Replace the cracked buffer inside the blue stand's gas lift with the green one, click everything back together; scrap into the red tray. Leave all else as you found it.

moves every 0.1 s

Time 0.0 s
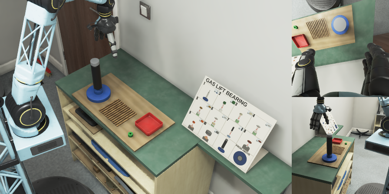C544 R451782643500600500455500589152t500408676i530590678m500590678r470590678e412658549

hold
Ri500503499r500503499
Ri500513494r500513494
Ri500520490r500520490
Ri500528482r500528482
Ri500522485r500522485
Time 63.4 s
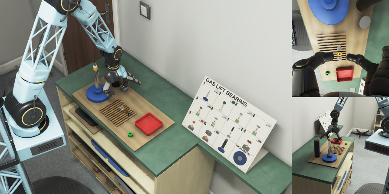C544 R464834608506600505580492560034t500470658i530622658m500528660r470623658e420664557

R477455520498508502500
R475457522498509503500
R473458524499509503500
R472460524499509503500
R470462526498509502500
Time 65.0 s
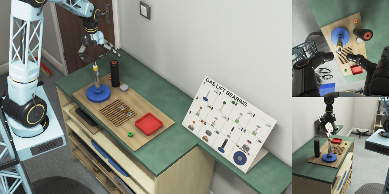C544 R434798632500600500594500534034t500470658i530625657m500527660r470624657e397655551

hold
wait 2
R500512500t500504499m500497500
R500523500t500505499m500495500
R500525500
R499519500t500504500m500495500
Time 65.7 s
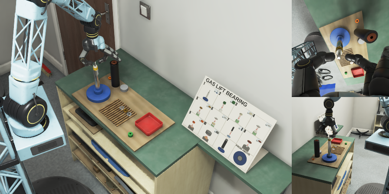C544 R434805633500600500594501534027t500473658i530625657m500524660r470624657e400657556

R499512499m500495500
R500507499t500503500m500495500
R500503500t500503500m500495500
Rt500504500m500495500
Rt500504500m500495500
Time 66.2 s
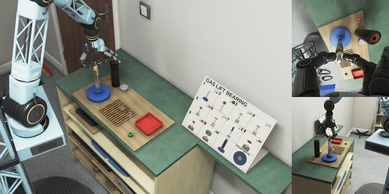C544 R434809633500600500594500534016t500477658i530625657m500517660r470624657e401658558

Rt500504499m500495500
Rt500504499m500495500
Rt500500499m500499499
Rt500502498i500498501m500496497r500498502
Rt500504497i500494505m500494496r500493506
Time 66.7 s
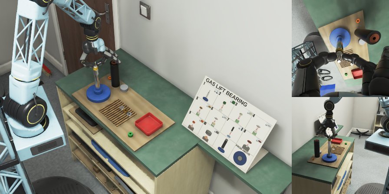C544 R434809633500600500594500534012t500479658i530623658m500514660r470624658e401658558

Ri500493506m500493496
Rt500506497i500492506m500492496r500492506
Ri500492506r500492506
Ri500492506r500492506
Ri500492505r500492505
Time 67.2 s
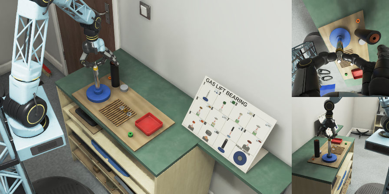C544 R434809633500600500594500534012t500479658i530613666m500514660r470613666e401658558

Ri500492505r500492505
Ri500492505r500492505
R500496500i500492505r500492505
R500491500i500492505r500492505
R500483499
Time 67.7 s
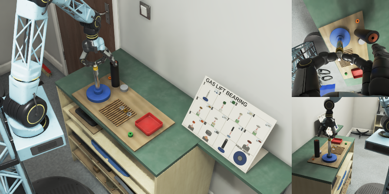C544 R434806633500600500594500534012t500479658i530600674m500514660r470600674e400657556

R500476499
R500473500
R501474499
R505480497
R510489492
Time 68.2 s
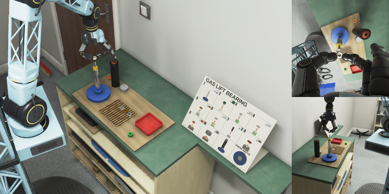C544 R435794632500600500594500534012t500479658i530598675m500514660r470598676e396654549

R517503486500497500500
R523516482500495500500
R527528479500493499500
R528535478501492499500
R526540478501492499500
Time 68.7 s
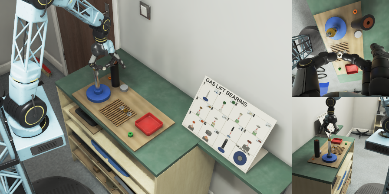C544 R448806621501600501589499545012t500479658i530598675m500514660r470598676e402656550

R525543480501491499500e531511511
R523545481501491499500
R521546483501491498500
R518548485501492498500
R515549487501492498500r500501499
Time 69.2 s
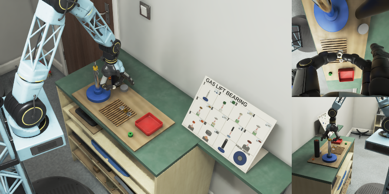C544 R460832612502600502581497559012t500479658i530598675m500514660r470598676e420664558

R513550489501491498500
R509550492501492498500
R505543495500494499500r500498500
R502533498500497499500
R500522499r500497501
